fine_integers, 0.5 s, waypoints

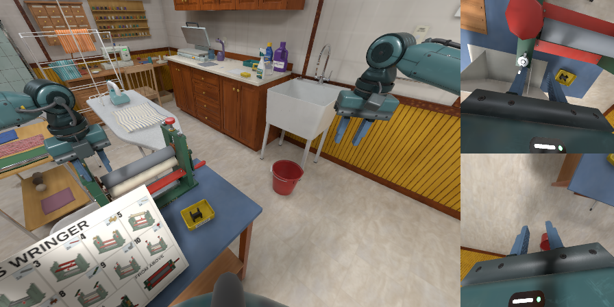R 518 -320 352, -1 1 -100, 27 96 1, 34. L 473 357 280, 0 0 -100, 69 -72 0, 40. Base. Camera 116 -1 622, 78 -1 -62, -1 -100 0
51847,-32032,35214,-4208,-31064,-136,3375,47303,35738,27989,-29120,-11737,-60,3959,0,0,0

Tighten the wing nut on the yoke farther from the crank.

51796,-32001,35255,-4140,-31139,-129,3375,48179,39663,27899,-29056,-11681,5,3172,22,-28,-3
